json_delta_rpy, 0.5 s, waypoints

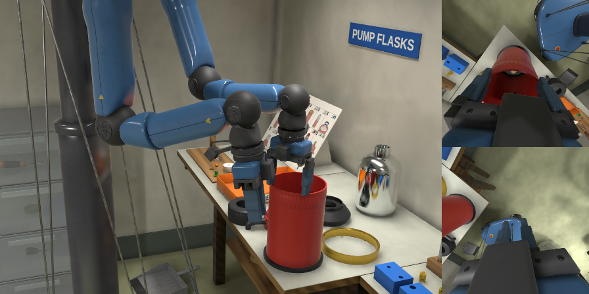R 408 -305 265, 18 -3 -98, -15 -99 0, 24. L 460 -60 231, 0 -1 -100, -88 48 0, 94. Base. Camera 499 -1236 735, -17 93 -33, 98 19 2

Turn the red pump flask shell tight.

{"right": {"position": {"x": 3.1, "y": 1.6, "z": -0.3}, "rotation": {"roll": -0.1, "pitch": 0.2, "yaw": 0.0}}, "left": {"position": {"x": -3.8, "y": 9.5, "z": -18.0}, "rotation": {"roll": 0.8, "pitch": 0.0, "yaw": -6.7}}, "base": {"forward": 0.1, "left": 0.1, "turn_left": 0.0}}
